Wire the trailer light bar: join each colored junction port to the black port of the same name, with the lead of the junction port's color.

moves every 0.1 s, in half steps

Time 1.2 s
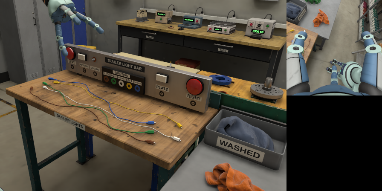C525 R447538457564560452436507424142t500418647i571541647m429541647e389495402

Rt500501500i499499500m501499500
Ri496498501m504498501
Rt500519506i484491505m516491505
Rt500524507i483491505m517491505
Rt500524506i483490504m517490504
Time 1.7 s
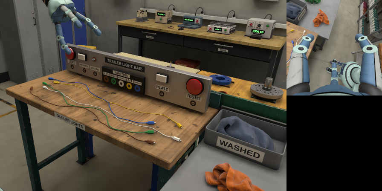C525 R447538457564560452436507424113t500437653i557533651m443533651e389495402

Rt500528502i483490502m517490502
Rt500531498i483490501m517490501
Rt500531495i483490500m517490500
Rt500530492i484490499m516490499
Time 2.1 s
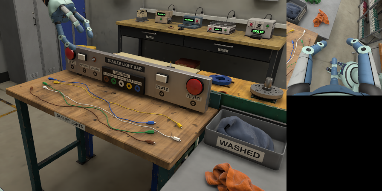C525 R447538457564560452436507424060t500473651i537522652m463522652e389495402

Rt500528488i485491498m515491498
Rt500527485i489494497m511494497
Rt500525483i492496497m508496497
Rt500522480i494497497m506497497
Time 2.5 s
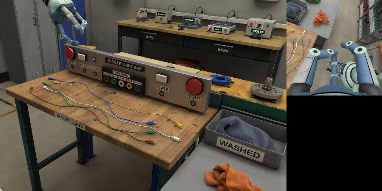C525 R447538457564560452436507424024t500503636i525514650m475514650e389495402

Rt500518481i495497497m505497497
Rt500515482 B501501501
Rt500512481 B505505503
Rt500507489 B511510506
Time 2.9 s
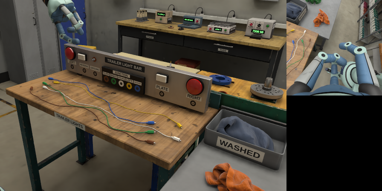C525 R447537458564560453436508423032t500526609i520512647m480512647e389495403

Rt500503494 B516515509
Rt500500496 B521519512
B525523515
Rt500500496 B529527517
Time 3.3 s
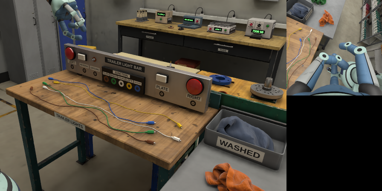C525 R446538474566560455440508421033t500527604i520512647m480512647e390495415

Rt500500496 B532531519
Rt500500496 B535533520
Rt500500497 B537535522
B539537523
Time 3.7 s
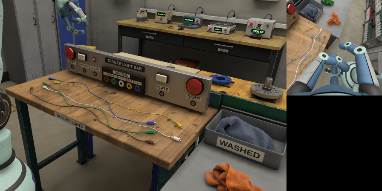C525 R443538496568560459444507417033t500527600i520512647m480512647e391495436

B540538524
Rt500500501 B540538523
B539537523
Rt500501502 B538536523
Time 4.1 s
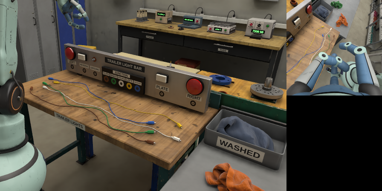C525 R437538528572560465451507413033t500527600i520512647m480512647e390495461

Rt500501502 B536535522
Rt500501502 B534532520
B531529518
B527525516
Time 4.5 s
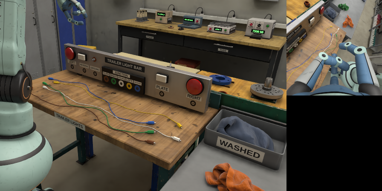C525 R431538551573560469456507410034t500529602i520512647m480512647e388495482

B523522514
B519518511
B514513508
B509508505
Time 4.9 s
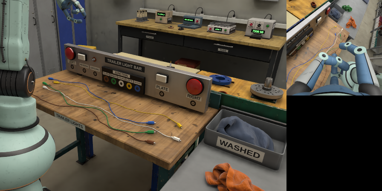C525 R427538563574560471459507409034t500529602i520512647m480512647e386495494

hold
hold
hold
hold
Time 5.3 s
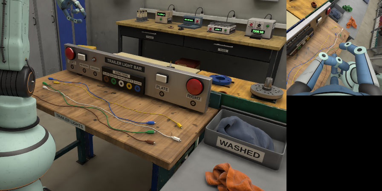C525 R427538563574560471459508409034t500529602i520512647m480512647e386495495

hold
hold
hold
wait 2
R500502500
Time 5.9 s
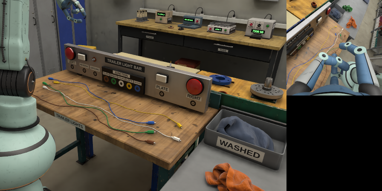C525 R427538563574560471459507409034t500529602i520512647m480512647e386495495

R500512500e500512500
R500524500e500526500
R499534498e500540500
R499540498500500500500e502544499
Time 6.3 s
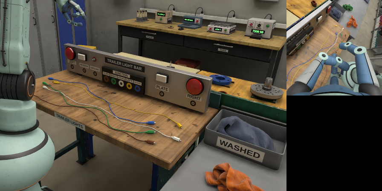C525 R427543563574560471459507409034t500529602i520512647m480512647e386500495

R500550500e501546502
R501548502e501544502
R501540502e500542500
R500538500e502540499
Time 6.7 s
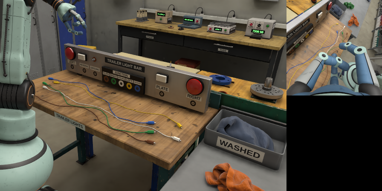C525 R427552563574560471459507409034t500529602i520512647m480512647e386510495

R500540500e502540499
R500540500e502540499
R500542500e503540501
R500538500e503540501
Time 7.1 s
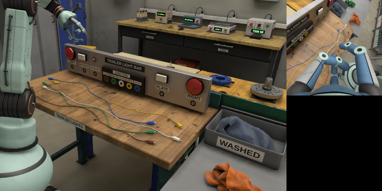C525 R427562563574560471459507409034t500529602i520512647m480512647e387519495

R501538502e503540501
R501544502e503540501
R500544500e504540500
R500542500e504540500
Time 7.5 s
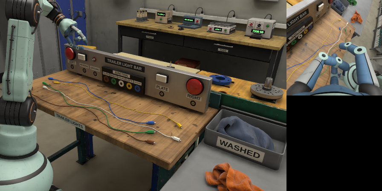C525 R427571563574560471459507409034t500529602i520512647m480512647e387527495

R500536500e504540500
R500536500e506540499
R500540500e507542501
R500536500e509544500
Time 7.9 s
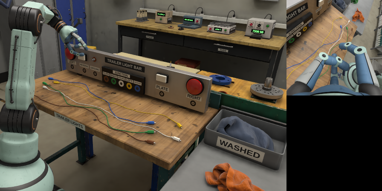C525 R427580563574560471459507409034t500529602i520512647m480512647e389536495

R500526500e508542499
R499512498e505526498
hold
hold
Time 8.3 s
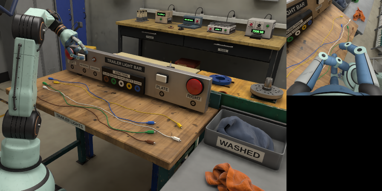C525 R427583563574560471459507409034t500529602i520512647m480512647e390542495

hold
hold
hold
R499504503
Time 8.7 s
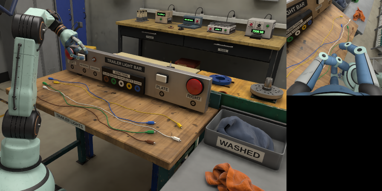C525 R427583563574560471459507409034t500529602i520512647m480512647e390542495

R492514512506504504500
R478536534516508512500
R460560557527516521500
R439582579535526530500
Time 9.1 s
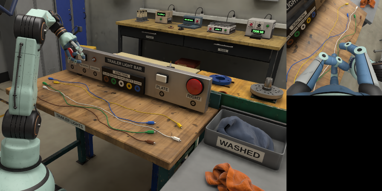C525 R422591570567570474452514413034t500529602i520512647m480512647e389544501

R417598600544538540500
R397608618550550548500
R378610630549562553500
R365604636545572559500
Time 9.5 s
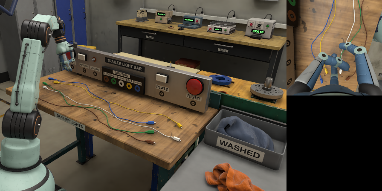C525 R395617598526596486415515449034t500529602i520511647m480511647e387551519

R361590637538578562500
R369572634529582561500
R380554625522578560500
R398538610513570555500
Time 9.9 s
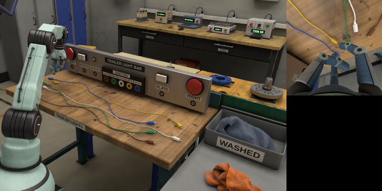C525 R367631627480598503402480505034t500529602i520511647m480511647e385564536

R421524589508560547500
R445516568505546535500
R469508540503528523500
R488502516503512512500
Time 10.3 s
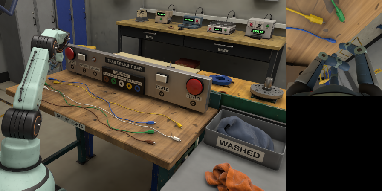C525 R356634639461591514414459531034t500529602i520511647m480511647e384572544

hold
R500500500
hold
R501502502
R501516502
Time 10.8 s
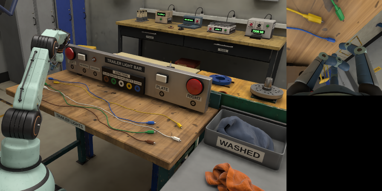C525 R356634639460591515415458531034t500529602i520511647m480511647e384572544

R502536504
R503552503498498501500
R503560501
R503548501
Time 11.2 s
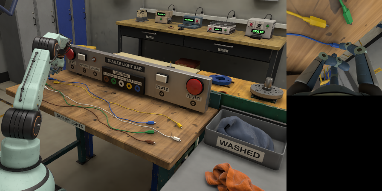C525 R356644640460591514415458530034t500529602i520511647m480511647e385574546

R500530500
R500514500
hold
hold
